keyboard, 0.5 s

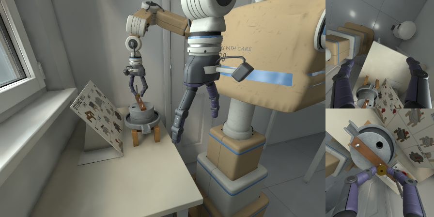R -129 245 721, 0 100 0, -86 0 50, 20, tips 0 -14 145, 0 22 146. L 75 172 290, 0 100 0, -74 0 -68, 126, tips 0 73 146, 0 -72 147. Base. Camera 469, -1 42 91, 100 3 0

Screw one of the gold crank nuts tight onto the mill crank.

R> d2 f4 s2 x15
